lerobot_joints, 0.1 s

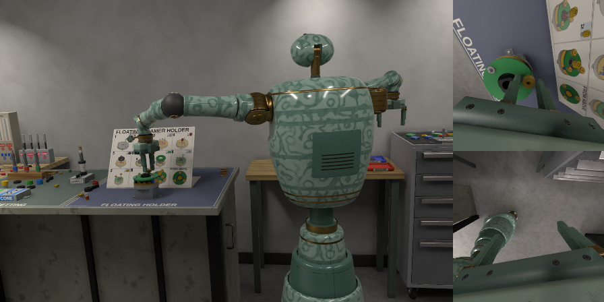R joints 92 -13 75 117 38 132 28, 320 -477 224, 0 0 -100, 0 -100 0, 110. L joints 52 102 -67 78 128 -87 -133, 271 691 116, -1 0 -100, 71 -70 0, 31. Torso joints 383. Base. Camera -1421 539 511, 97 -12 -20, -13 -99 -6
{"right_j1.pos": 91.8, "right_j2.pos": -12.8, "right_j3.pos": 74.8, "right_j4.pos": 117.2, "right_j5.pos": 38.0, "right_j6.pos": 131.5, "right_j7.pos": 27.5, "right_grip.pos": 100, "left_j1.pos": 51.7, "left_j2.pos": 102.2, "left_j3.pos": -67.0, "left_j4.pos": 78.4, "left_j5.pos": 127.8, "left_j6.pos": -86.7, "left_j7.pos": -133.3, "left_grip.pos": 29, "t1.pos": 383.3, "forward.pos": 0.0, "left.pos": 0.0, "turn_left.pos": 0.0}

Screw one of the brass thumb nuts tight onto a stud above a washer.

{"right_j1.pos": 91.8, "right_j2.pos": -12.8, "right_j3.pos": 74.8, "right_j4.pos": 117.2, "right_j5.pos": 38.0, "right_j6.pos": 131.5, "right_j7.pos": 27.5, "right_grip.pos": 100, "left_j1.pos": 47.9, "left_j2.pos": 102.7, "left_j3.pos": -64.6, "left_j4.pos": 78.4, "left_j5.pos": 128.7, "left_j6.pos": -85.7, "left_j7.pos": -107.1, "left_grip.pos": 29, "t1.pos": 383.3, "forward.pos": -0.1, "left.pos": 0.1, "turn_left.pos": 0.0}
